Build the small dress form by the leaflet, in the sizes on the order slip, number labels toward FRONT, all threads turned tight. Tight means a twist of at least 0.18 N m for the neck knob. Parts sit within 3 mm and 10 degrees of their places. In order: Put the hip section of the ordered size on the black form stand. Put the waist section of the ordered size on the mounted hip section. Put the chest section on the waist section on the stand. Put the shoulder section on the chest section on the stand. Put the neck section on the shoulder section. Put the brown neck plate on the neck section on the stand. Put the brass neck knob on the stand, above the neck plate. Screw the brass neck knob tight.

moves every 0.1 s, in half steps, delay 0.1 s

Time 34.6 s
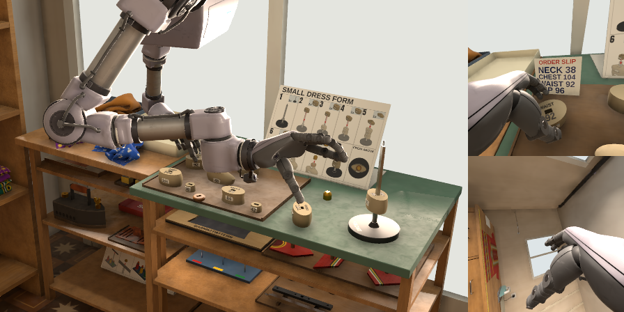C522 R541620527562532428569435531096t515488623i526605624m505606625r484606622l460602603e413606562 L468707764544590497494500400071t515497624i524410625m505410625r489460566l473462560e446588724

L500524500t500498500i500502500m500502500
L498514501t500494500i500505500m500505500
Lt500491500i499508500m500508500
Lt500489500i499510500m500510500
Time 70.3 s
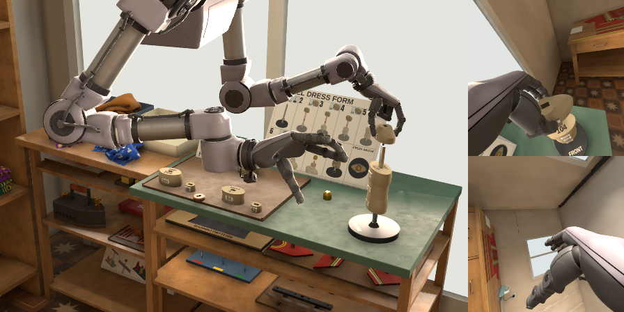C522 R541620527562532428569435531096t515488623i526605624m505606625r484606622l460602603e413606562 L604644656502597476401499490044t515484624i523425625m505425625r488457556l472460551e503623674

L500518500
L500520500
L500518500
L500514500
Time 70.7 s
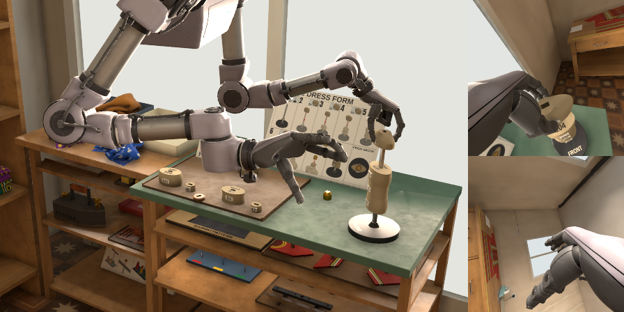C522 R541620527562532428569435531096t515488623i526605624m505606625r484606622l460602603e413606562 L604648656502597476401499490044t515484624i523425625m505425625r488457556l472460551e502624675

L500512500
L500512500
hold
hold
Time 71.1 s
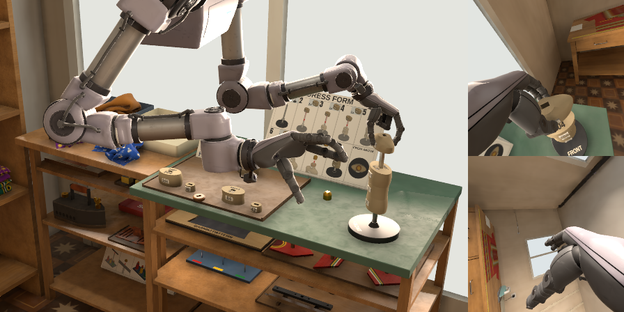C522 R541620527562532428569435531096t515488623i526605624m505606625r484606622l460602603e413606562 L604650656502597476401499490044t515484624i523425625m505425625r488457556l472460551e501624675

hold
L500518500
L500538500
L500556500
